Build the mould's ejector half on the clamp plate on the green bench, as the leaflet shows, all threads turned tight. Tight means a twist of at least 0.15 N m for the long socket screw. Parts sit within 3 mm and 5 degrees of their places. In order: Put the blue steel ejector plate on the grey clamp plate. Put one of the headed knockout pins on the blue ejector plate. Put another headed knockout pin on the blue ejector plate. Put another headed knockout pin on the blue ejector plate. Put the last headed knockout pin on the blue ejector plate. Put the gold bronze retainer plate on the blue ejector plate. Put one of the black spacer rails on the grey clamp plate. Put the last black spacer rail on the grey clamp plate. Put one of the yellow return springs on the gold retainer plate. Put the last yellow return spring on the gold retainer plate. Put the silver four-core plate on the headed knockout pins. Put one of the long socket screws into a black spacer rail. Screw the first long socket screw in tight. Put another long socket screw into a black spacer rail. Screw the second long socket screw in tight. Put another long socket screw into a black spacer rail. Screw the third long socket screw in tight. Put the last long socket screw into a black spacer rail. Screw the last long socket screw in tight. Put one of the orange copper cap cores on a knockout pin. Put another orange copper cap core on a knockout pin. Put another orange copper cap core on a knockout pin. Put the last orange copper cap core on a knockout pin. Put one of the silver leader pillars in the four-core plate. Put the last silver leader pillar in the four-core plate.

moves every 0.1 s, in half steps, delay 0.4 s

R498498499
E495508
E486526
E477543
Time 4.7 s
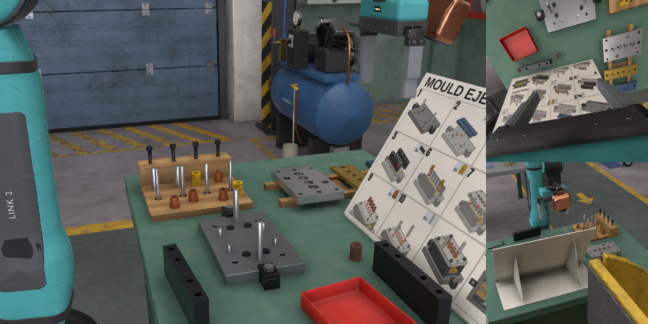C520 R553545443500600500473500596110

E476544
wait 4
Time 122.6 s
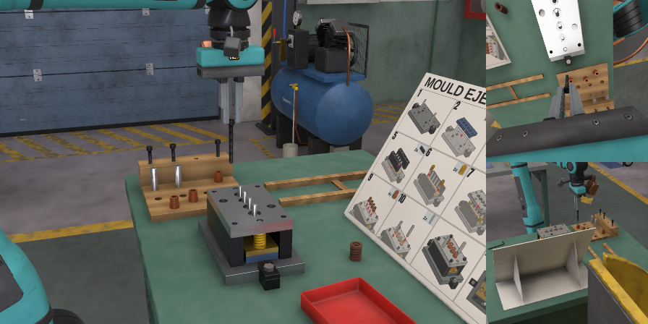C520 R495565471500600501404500471010

R551498386
R545504399
R535514419
R522520448
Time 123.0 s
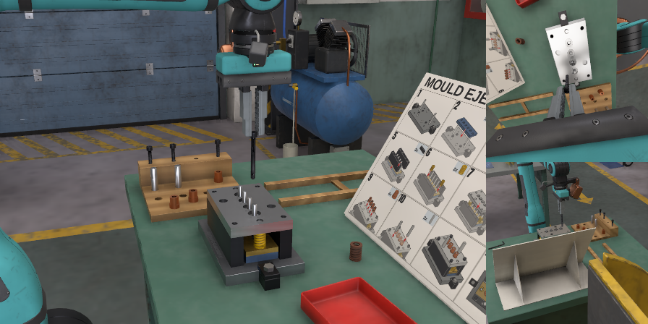C520 R504565450500600501404500471010

R512522474
R503516490
hold
hold
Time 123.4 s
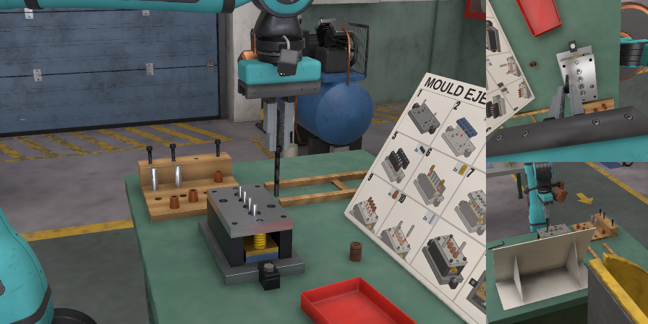C520 R512565433500600501404500471010

hold
hold
hold
hold
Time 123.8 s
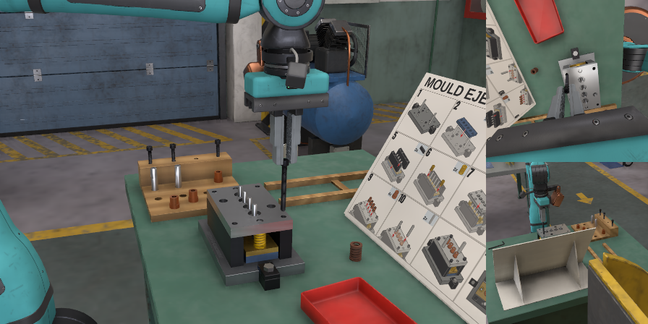C520 R514569429500600500404500471010

R498500499
R498502499501500498500
R498506499
R498508499
R498512499
R498512499
R498512499
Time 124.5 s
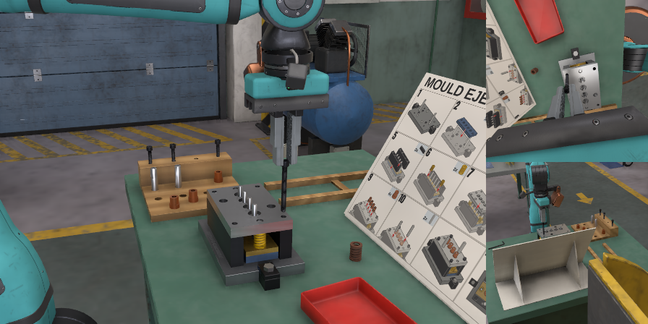C520 R514569429500600500404500471010

R498512499
R498512499
R498512499
R498512499
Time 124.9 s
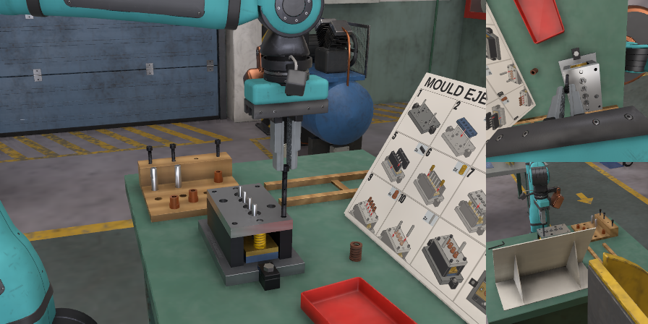C520 R514571429501600500404501471010

R498512499
R498512501
R498512501
R498512499
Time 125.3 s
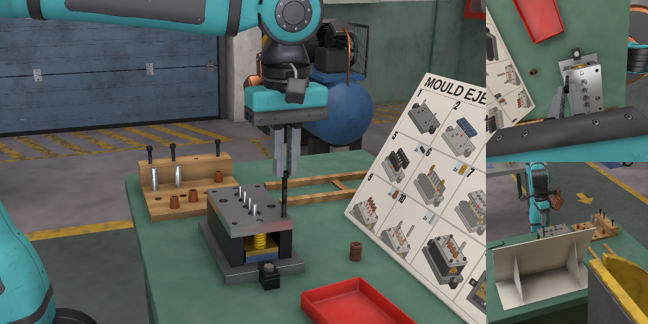C520 R514574429501600500404501471010

R498512499
R498510499
R498512499
R496512499
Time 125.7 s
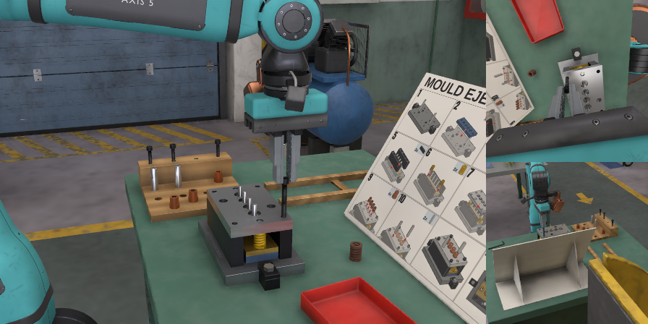C520 R514576429501600500404501471010

R496512499
R498512499
R498512499
R500512500
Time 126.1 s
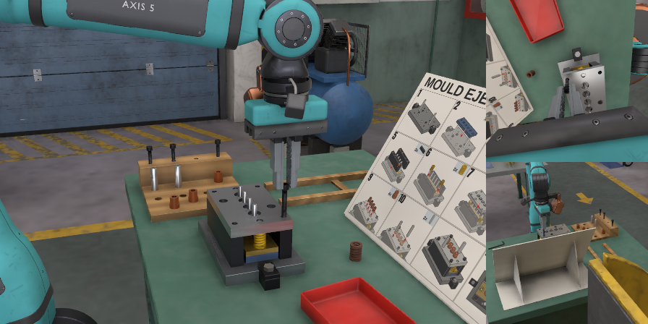C520 R514579429501600500404501471010

R498510499
R498510499
R496512499
R498512499
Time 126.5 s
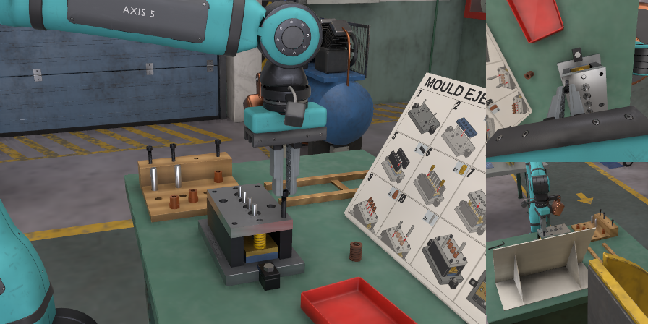C520 R514581429501600500404501471010

R498512499
R498512499
R498512499
R498512499
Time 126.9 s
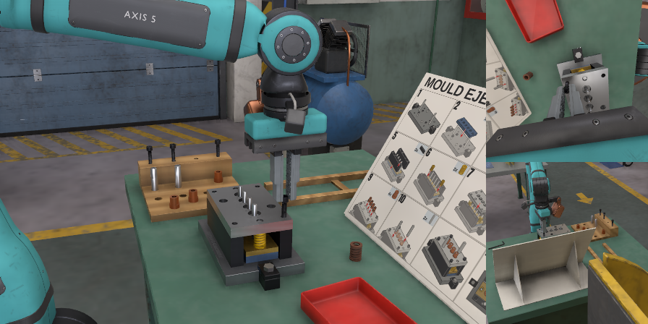C520 R514584429501600500404501471010

R498512499
R498512499
hold
hold
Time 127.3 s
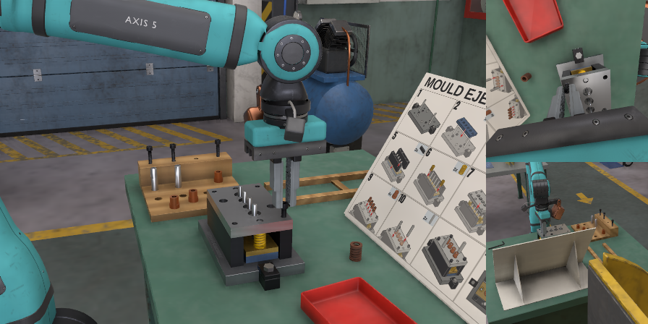C520 R514586429501600500404501471010

hold
R500500500501542498500
R500502500501586498500
R500502500502618500500
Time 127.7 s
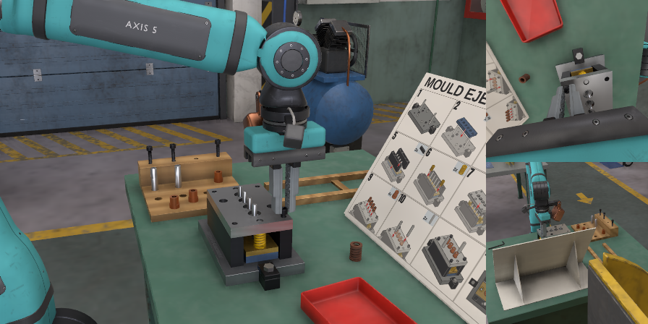C520 R514588429500600500404501471010

R500502500502626500500
R500502500502628500500
R500502500500628500500
R500502500500628500500
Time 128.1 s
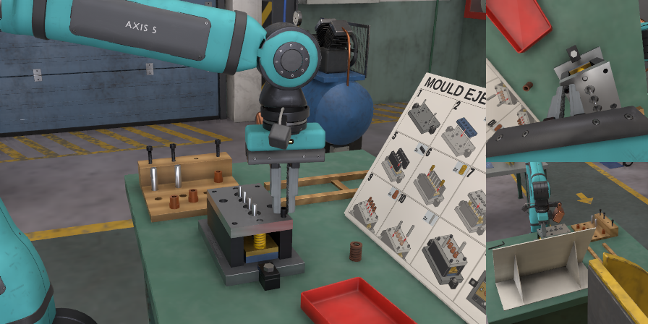C520 R514588429501600500400501492010

R500502500502628499500
R500502500501628498500
R498502499501628498500
R498502499500628500500
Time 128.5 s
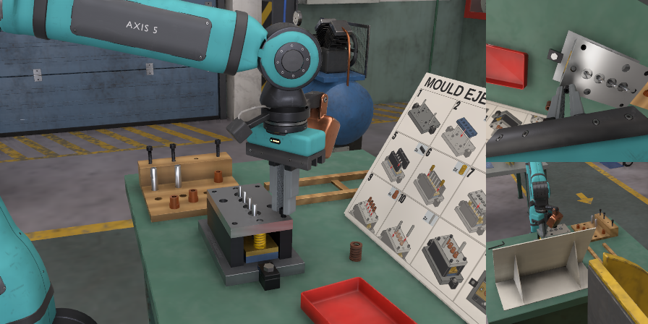C520 R514588429500600500430500571010

R498502500500628500500
R498502500500628500500
R498500501502628499500
R498500501503628501500
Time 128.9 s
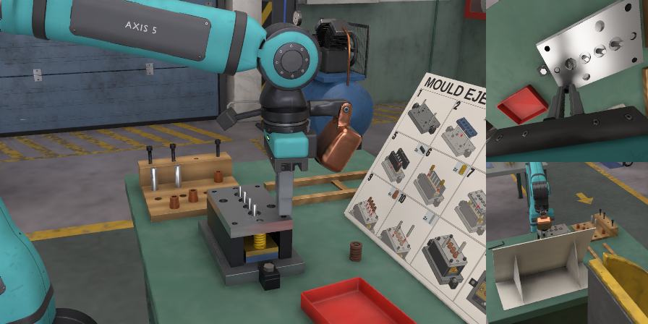C520 R514588428501600501490499600010

R498500501503628500500
R499500502502628501500
R499500502502628501500
R499502502502628501500
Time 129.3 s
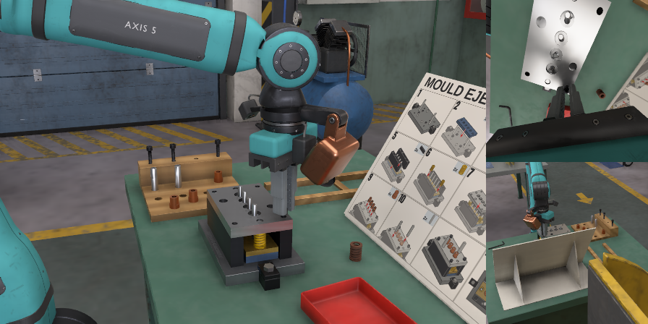C520 R514588428501600500571499571010

R500502502502628500500
R500502502502628500500
R501502502502628501500
R501500502503628501500
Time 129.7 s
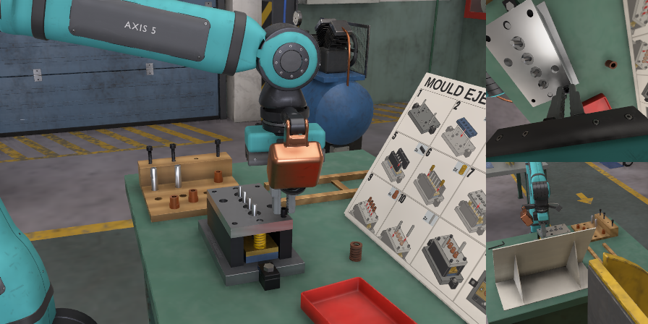C520 R514588428501600500600499500010

R500500500503620500500
R500500500501584498500
hold
R499500502500514500500
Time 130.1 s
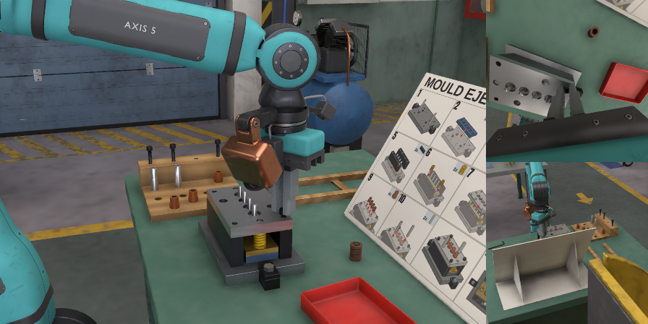C520 R514588428501600500578499437010

hold
hold
hold
R498498499500500500500
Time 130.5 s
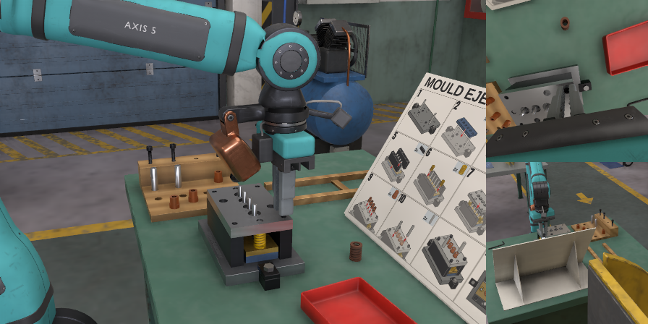C520 R514588428501600500532500405010

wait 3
R499498502500460500510
R499500502500420500500
R500500500500388500500
R498500499500374500500
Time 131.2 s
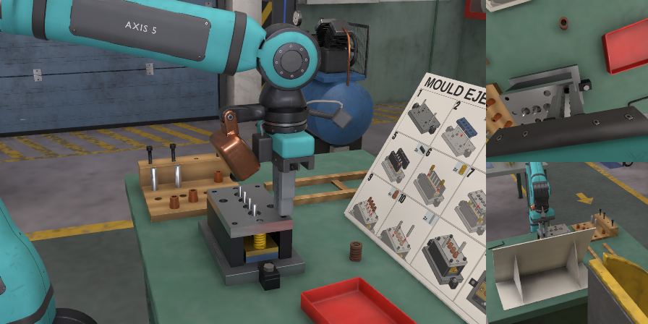C520 R514588428501600500531500405010

R498498499500368500500
R497498500499364498500
R497498499499364498500
R498498501499364498500
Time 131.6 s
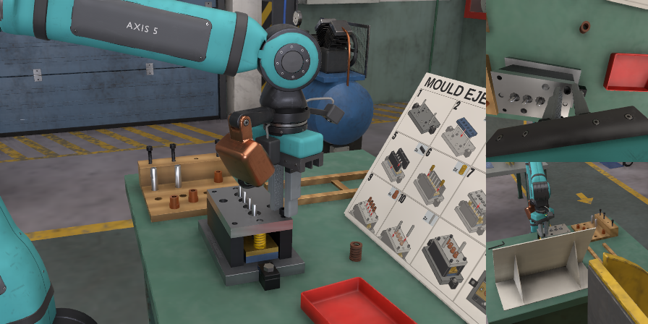C520 R514589429501600500564500423020

R498498500500364498500
R500498500500364498500
R498498499498364499500
R498498499498364499500
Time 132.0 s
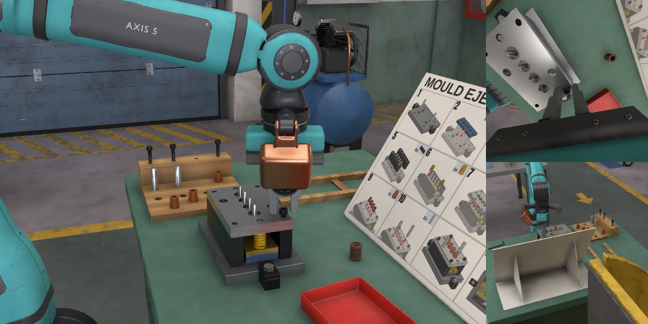C520 R514589429501600500600499505020

R499498499499364499500
R497498499500364500500
R497498499500364500500
R498498500500364500500
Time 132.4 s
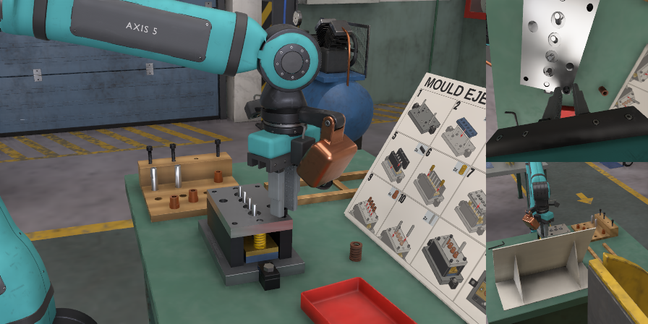C520 R514589429501600500564499577020

R498498500500364498500
R498496500500364498500
R498498499498364499500
R498498499498364499500
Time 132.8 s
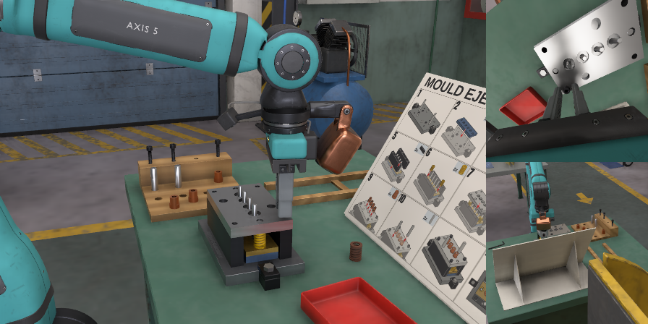C520 R514589429500600500485500599020

R499498498500364500500
R497498499500364500500
R498498501500364500500
R498498500498364500500
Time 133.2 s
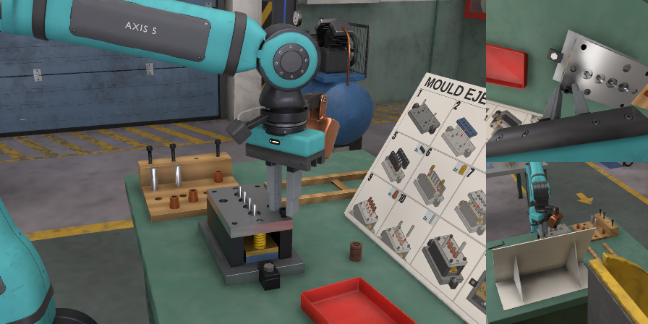C520 R514589429501600500417501556020

R498498500498364500500
R498498499498364499500
R498498499500364500500
R499498499500364500500
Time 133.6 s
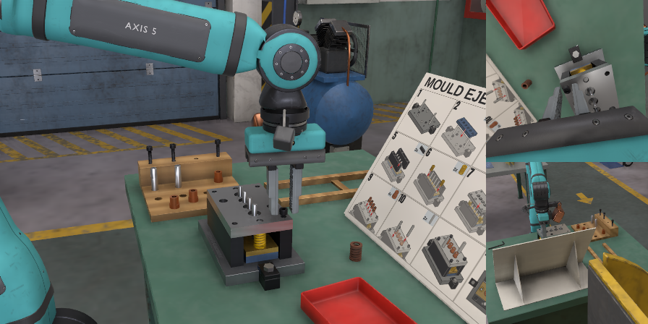C520 R514589429501600501401501486020

R499498498500422500500
R498498501500512500479
R498498500500590500500
R498498501500626500500
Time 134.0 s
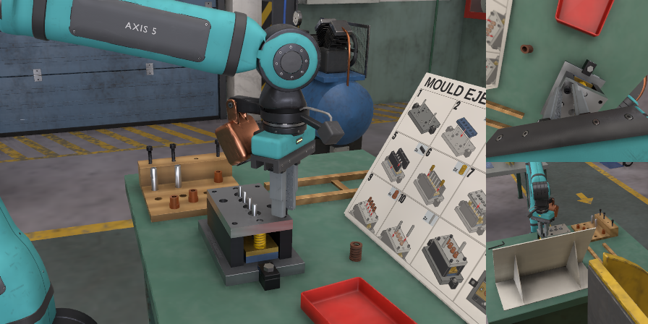C520 R514589429501600501453501412020

R498498501500636500500
R498498501501638502500
R499498502503638500500
R499498502503638499500
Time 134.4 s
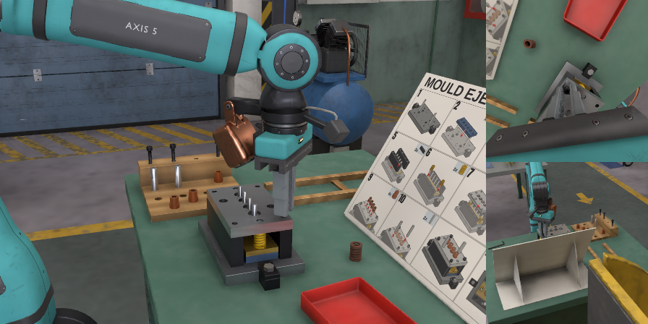C520 R514589428501600501447501415012

R499498502502636499500
R500498502502636500500
R500498502502636500500
R501498502502638499500
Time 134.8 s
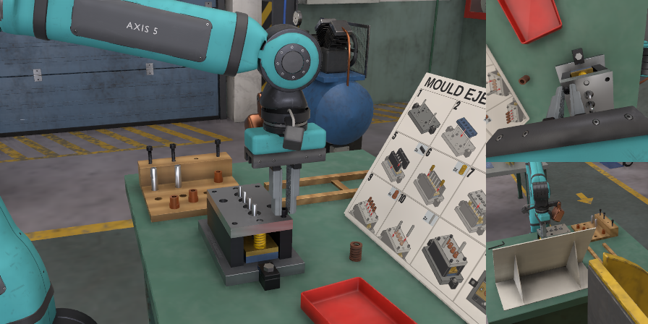C520 R514589428500600500404500473012

R501498502501638497500
R500498500500638497500
R499498502501638498500
R499498502500638500500
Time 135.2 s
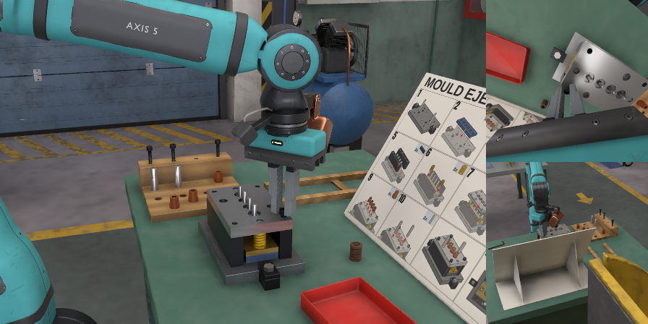C520 R514589428500600500421500561012

R500498502500636500500
R500498500502636500500
R500498500502636500500
R500498500502638499500
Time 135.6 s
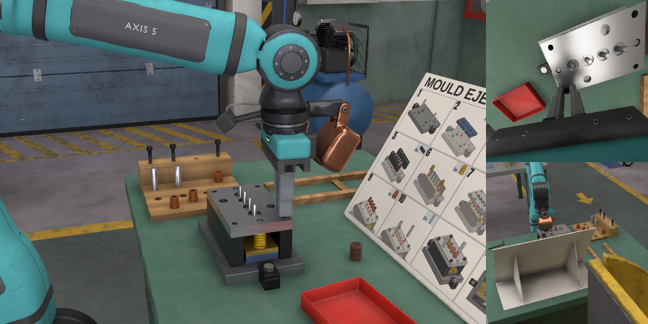C520 R514589428501600501493500600012

R500498500500638500500
R499498502500638500500
R499498502500636500500
R499498502502636501500
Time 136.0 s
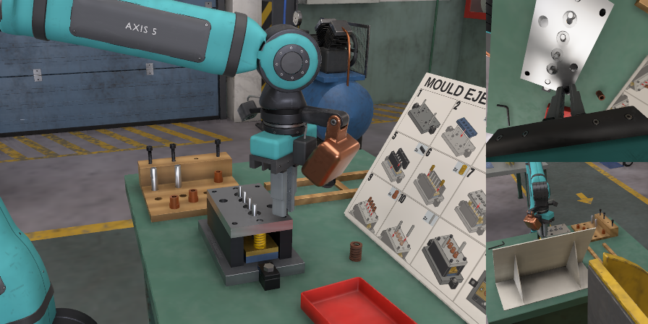C520 R514589428501600501569499573012

R500498500502638500500
R500498500502638500500
R500498500502638499500
R500498500503636501500
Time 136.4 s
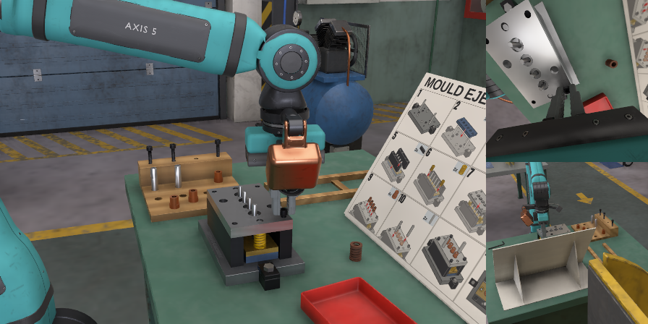C520 R514589428501600500600499508012

R499498501503608500500
R499498502502562501500
R499498502500524500500
hold
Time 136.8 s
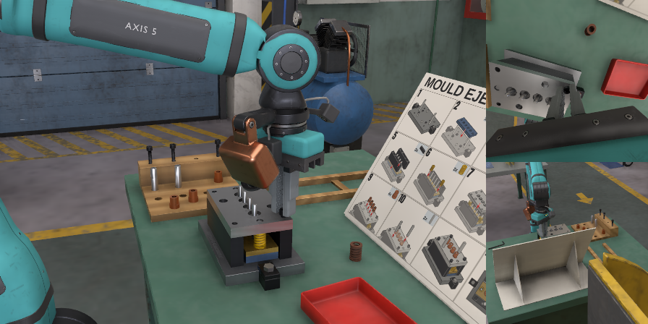C520 R514589428501600500565499424012

hold
R498498499
hold
hold
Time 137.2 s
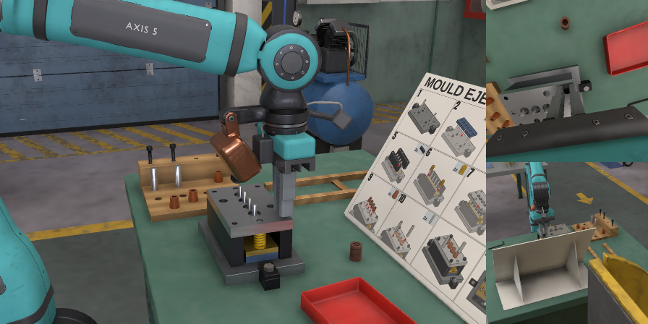C520 R514589428501600500532500405012

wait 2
R499498502500456500510
R499498502500412500509
R500498500500376500500
R498498499501368498500
R499498499499366499500
R497498500499364498500
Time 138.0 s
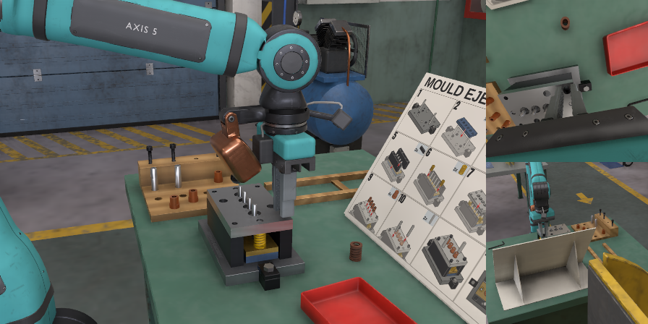C520 R514589428501600500533500406015

R497498499499364498500
R498498500500364498500
R498498500498364498500
R498498500498364498500
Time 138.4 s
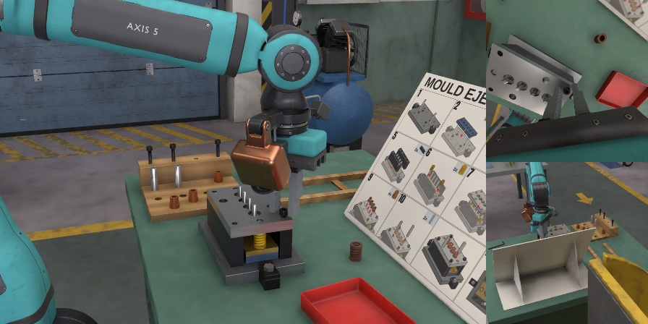C520 R514589429501600501592500460021

R498498499498364499500
R498498499500364500500
R497498500500364500500
R497498499500364500500
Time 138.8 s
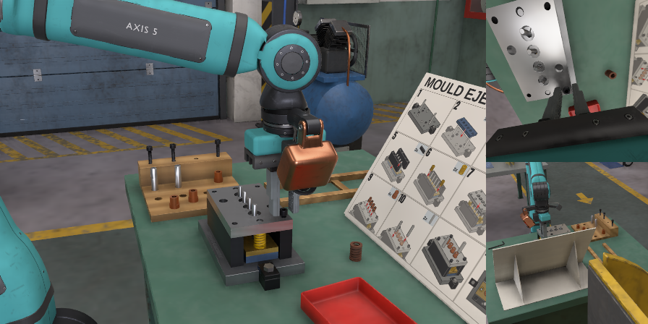C520 R514589429501600501595499531021

R497498499499364498500
R498498500500364498500
R498498500500364498500
R498498499500364500500
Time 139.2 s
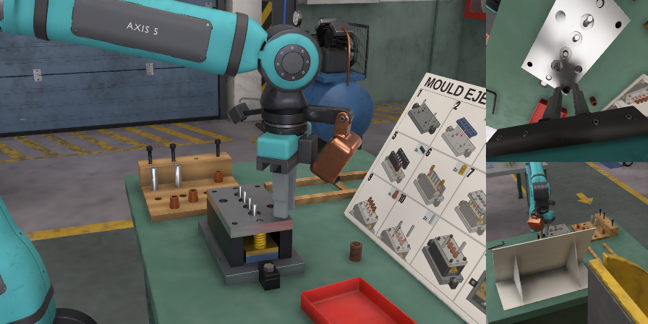C520 R514589429501600500540499591021

R498498499498364499500
R499498499499364499500
R497498500499366498500
R497498499500366500500
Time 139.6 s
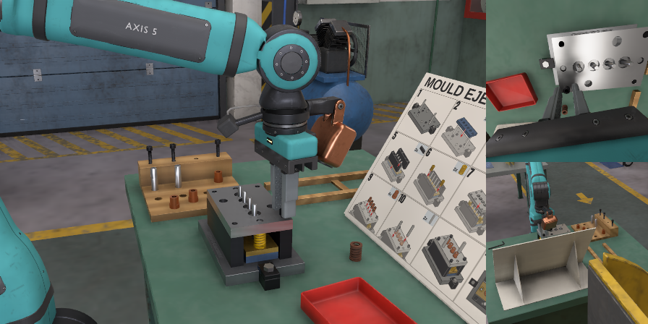C520 R514589429501600500450500587021

R498498500498364500500
R500498500498364500500
R500496500498364500500
R498498499500364500500
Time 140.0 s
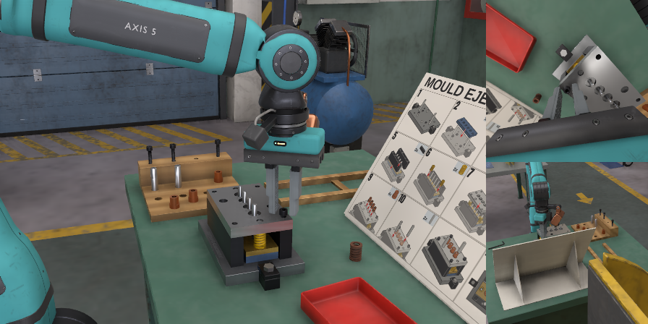C520 R514589429501600500405501531021

R498498499500364500500
R497498500499374501500
R497498499498448501500
R497498499500538500479
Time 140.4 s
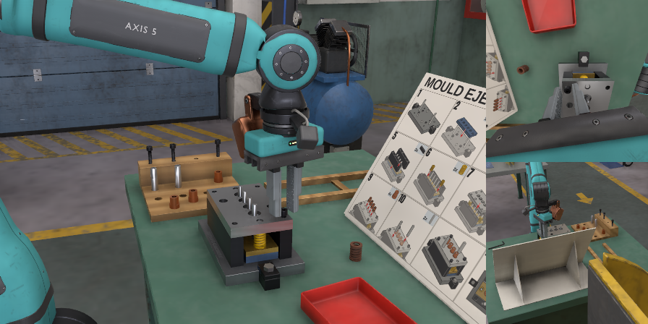C520 R514589429501600500418501442021

R498498499500606500500
R498498501502632499500
R498498501500636500500
R499498501501636499500
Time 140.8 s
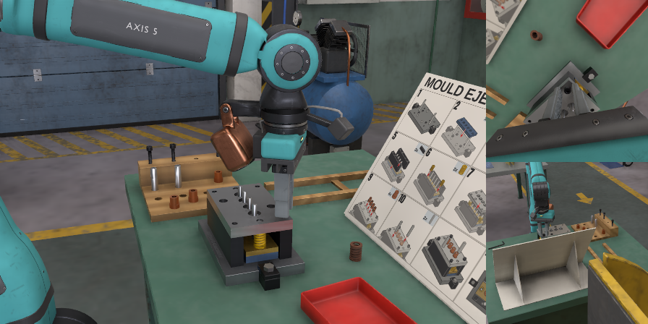C520 R514589429501600501474501403021

R499498502503636500500
R499498502503636499500
R500498502502636498500
R500498502502636500500
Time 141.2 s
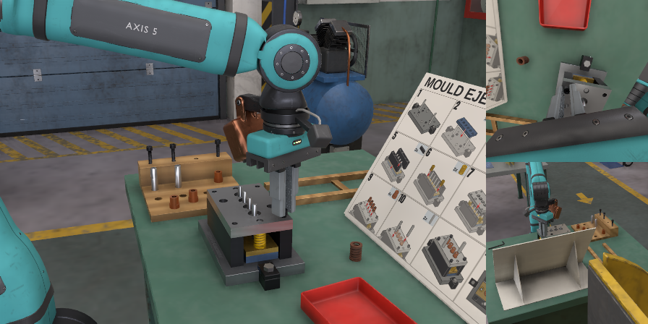C520 R514589428501600500419501442012

R500498502502636500500
R501498502502636499500
R500498500502636499500
R499498501501636499500
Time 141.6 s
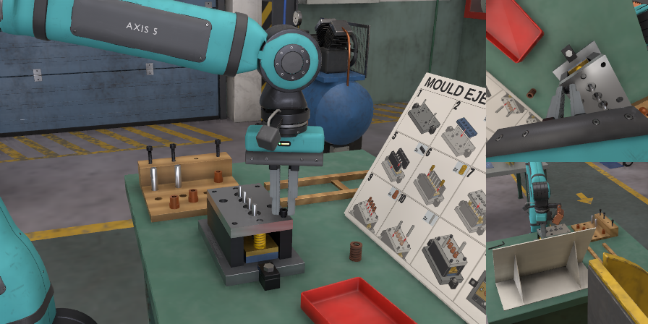C520 R514589428500600500402500521012

R499498502501636498500
R499498502500636500500
R500498502500636500500
R500498500500636500500
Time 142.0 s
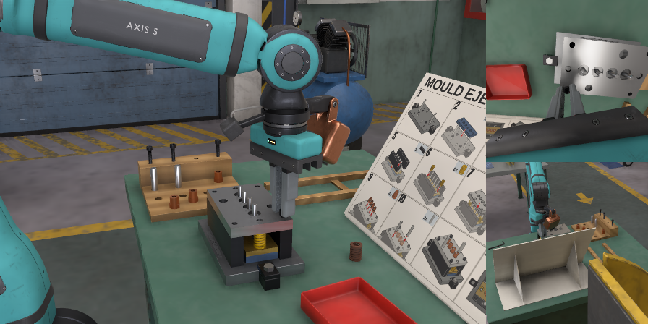C520 R514589428500600500450500587012

R500498500502636499500
R500498500502636499500
R500498500500636500500
R500498500500636500500
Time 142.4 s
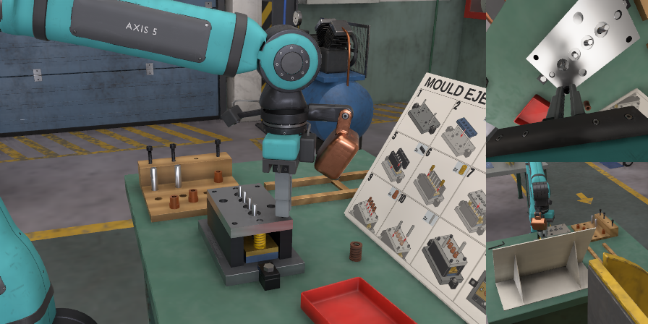C520 R514589428500600500531500595012

R500498500500636500500
R500498500502636500500
R500498500502636500500
R500498500502636500500
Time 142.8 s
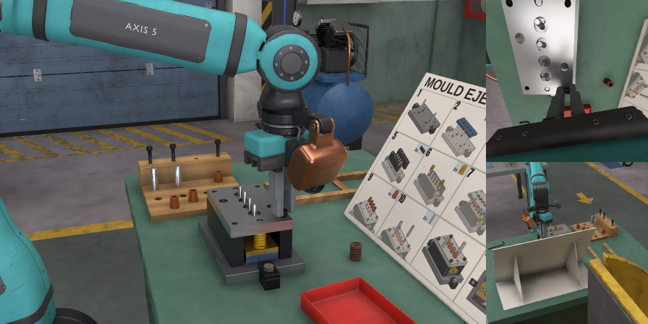C520 R514589429501600501591499541012

R500498500500636500500
R498498501501632502500
R499498501501594501500
R499498502503550499500
